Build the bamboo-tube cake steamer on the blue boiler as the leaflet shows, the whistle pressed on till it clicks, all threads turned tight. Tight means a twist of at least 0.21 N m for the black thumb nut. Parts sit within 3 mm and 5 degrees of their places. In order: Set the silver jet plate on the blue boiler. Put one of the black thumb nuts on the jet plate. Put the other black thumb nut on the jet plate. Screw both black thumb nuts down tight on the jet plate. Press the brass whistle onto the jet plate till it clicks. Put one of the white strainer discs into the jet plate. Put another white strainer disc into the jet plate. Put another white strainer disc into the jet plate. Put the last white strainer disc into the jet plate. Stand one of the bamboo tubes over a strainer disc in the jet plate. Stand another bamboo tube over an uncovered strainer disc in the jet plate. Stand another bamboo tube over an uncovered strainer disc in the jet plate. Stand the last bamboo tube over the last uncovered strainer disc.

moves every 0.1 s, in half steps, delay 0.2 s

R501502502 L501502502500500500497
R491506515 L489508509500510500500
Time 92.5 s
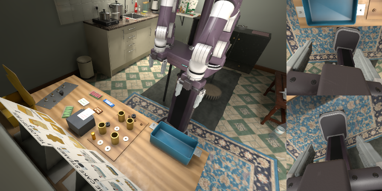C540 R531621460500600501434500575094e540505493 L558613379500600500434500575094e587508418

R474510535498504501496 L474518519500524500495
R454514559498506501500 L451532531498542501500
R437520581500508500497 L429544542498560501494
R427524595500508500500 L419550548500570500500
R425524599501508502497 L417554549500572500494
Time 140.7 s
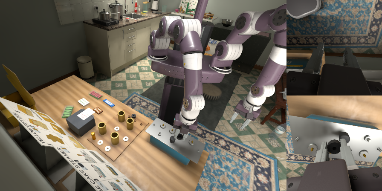C540 R558651353499600501404498527028e547544397 L634647373500600500570500429045e631524391

R559528478
R529522489
hold
hold
R499502503
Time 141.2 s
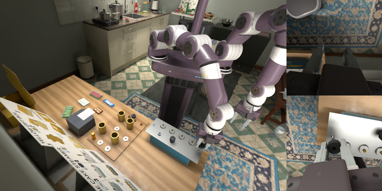C540 R579654344499600501404499527028e559556395 L634647373500600500570500429045e631524391

L499502503
hold
R502508503
R504522507
R505532508
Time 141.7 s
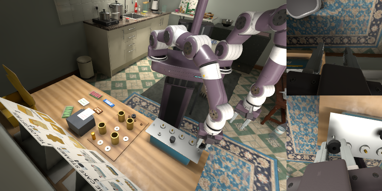C540 R580655344500600500404500527028e559557395 L634647373500600500570500429045e631524391

R501534506
R499530503
R499524503
R499514503
hold
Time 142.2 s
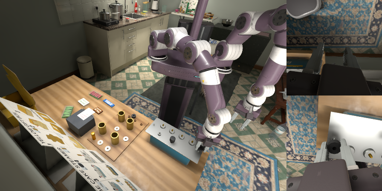C540 R581662345500600500404500527028e560562395 L634647373500600500570500429045e631524391

hold
hold
R501496502
R499490503
R499494503
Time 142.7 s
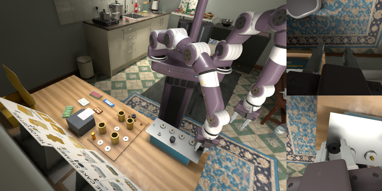C540 R580663345500600500404500527028e560563394 L634647373500600500570500429045e631524391

R499502503
R499508503
R498508501
hold
hold
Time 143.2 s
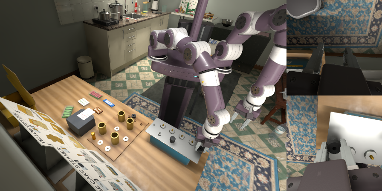C540 R581662345500600500404500527028e560562395 L634647373500600500570500429045e631524391

hold
hold
hold
hold
R499508503
R501516502500500500510 L499502503500500500497
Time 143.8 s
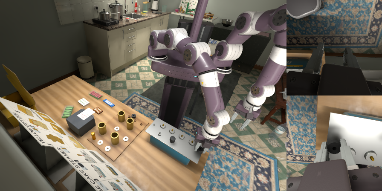C540 R580663345500600500404500527028e560563394 L634647373500600500570500429045e631524391

hold
hold
R498502504 L498500501
R498498504
R498474501
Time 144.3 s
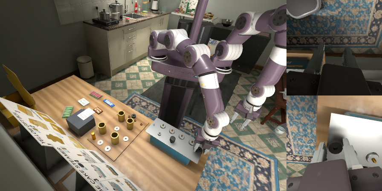C540 R581665345500600500404500527038e560565394 L634647373500600500570500429042e631524391

R492452505500496500500
R464450529500484500500
R433462558500470500500 L494502501
R411482576500460500500 L470506490
R400500586501456502500 L444510474500498500500
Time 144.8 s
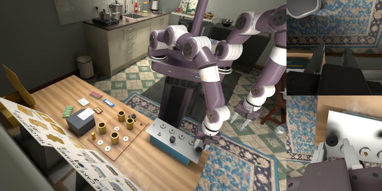C540 R578657348500600500402500522038e558555396 L634647373500600500570500429042e631524391

R396510586503454501500 L413516455500494500500
R396512586503454501500 L391522443498494501500
R397512588501454502500 L380524440498494501500
R398512589501452502500e437466513 L379522441498494501500e457510491
R398512589501452502500 L379520441498494501500
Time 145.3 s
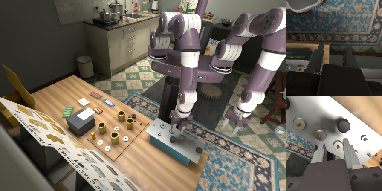C540 R551656369501600500402501481038e544539402 L616651364500600501572500431042e618528385

R398512589501454502500 L381522442498494501500
R395512589502454503500 L402518452
R395512589502454503503 L428514464499496503500e461520487
R399510588501454502500 L462508481
R403514583500456500500 L488504496
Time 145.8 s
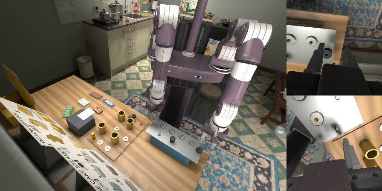C540 R523658393500600500420500440038e524534406 L586656348501600500575500434042e598540380

R415538572501462502500e420526550
R433564556502470503500e428552516
R462570526502482503500e454558498
R488562507e482550486 Le501494502
R498538501
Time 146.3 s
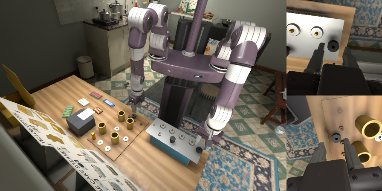C540 R499669414502600500449501414041e497545413 L580657346500600500576500435042e596542379

R501514502
hold
hold
hold
hold
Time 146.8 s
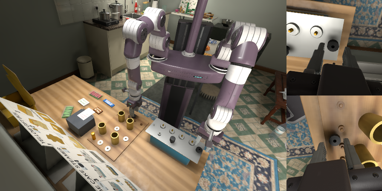C540 R498675414500600500449501414041e496550412 L580657345500600500576500435042e595541379

R500516500
R500530500
R500536500
R501534502
R501524502
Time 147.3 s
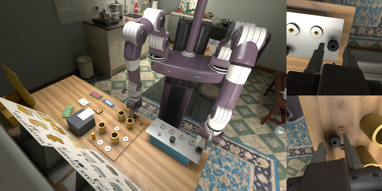C540 R498679414500600501449501414041e495555410 L580657345500600500576500435042e596541379

R501512502498500501478
hold
R501502502
hold
R500498500
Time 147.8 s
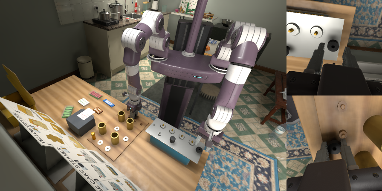C540 R498684414500600500449500414029e495559410 L580657345500600500576500435042e595541379

R502474499
R508448495500496500500
R533438470500472500500
R560438444502448499500
R575440428502434499500
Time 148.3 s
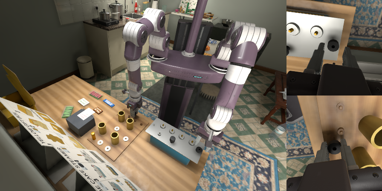C540 R499676412500600500453500412029e497552411 L580657345500600500576500435042e595541379

R580444420500428500500
R578448421500428500500
R578452428500430500500
R567460442501442497500
R548470456499458498500
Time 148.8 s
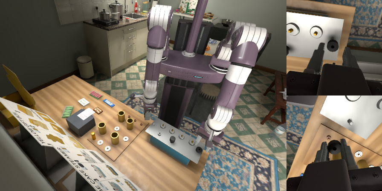C540 R521658390499600500521501402029e523535406 L581657345500600500576500435042e595542379

R526486477499478498500
R509496492
hold
hold
R499516503 L496518498
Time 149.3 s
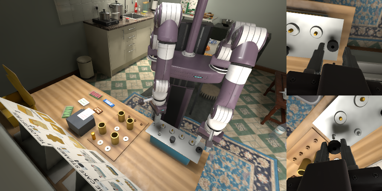C540 R527654384500600500539500408029e528533406 L581657345500600500576500435042e595541379

R499532503 L492536495
R498534501 L493540497
R498530501 L498534501
R501524502 L499520503
R502516503
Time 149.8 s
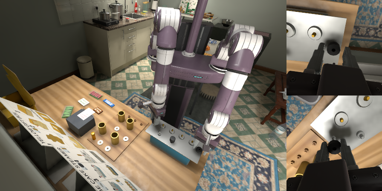C540 R527661384500600500539500408029e528538403 L579664345500600501576500435042e594548377

R500508504 L502502503
hold
L500502500
hold
hold
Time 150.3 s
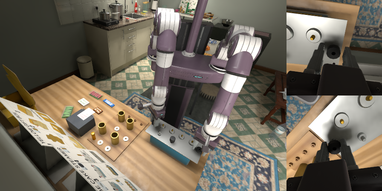C540 R527662384500600500539500408029e528539403 L580665345500600500576500435042e594549376

hold
R499506503500498500500 L499500503
L498500504
hold
hold
hold
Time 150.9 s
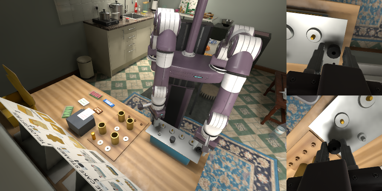C540 R527662384500600500540500408029e528539403 L579665345500600500576500435042e594549377

R500500504
R500496504
R501498502
R501504502
R501508502
R499508503
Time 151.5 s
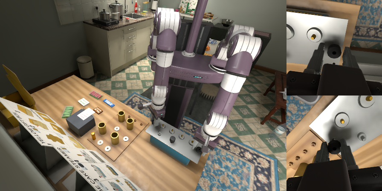C540 R527662384500600500540500408029e528539403 L579665345500600500576500435042e594549377

hold
hold
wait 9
R501500502
hold
hold
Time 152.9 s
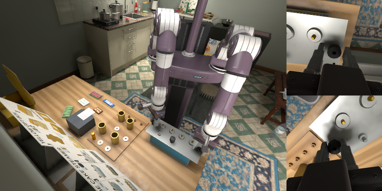C540 R527663384500600500540500408029e528540403 L579665345500600500576500435042e594548377

hold
R501510502 L501502502500500500481
R501516502500500500504
R500512500
R500506500500508500500 L499502503500508500500
R500502500500550500500 L499502503500548500500
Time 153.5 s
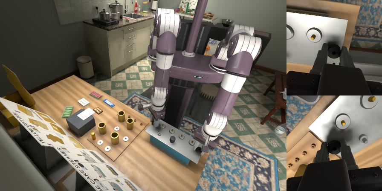C540 R527664384500600500540500408029e528541402 L579665345500600500576500435028e594549377

R500500500498594501500 L499502503500592500493
R500500500498612501500 L499502503500612500504
R500502500499614498500 L499502503500614500500
R498502501499616498500 L499502503500614500500
R498502501500616500500 L499502503500614500500
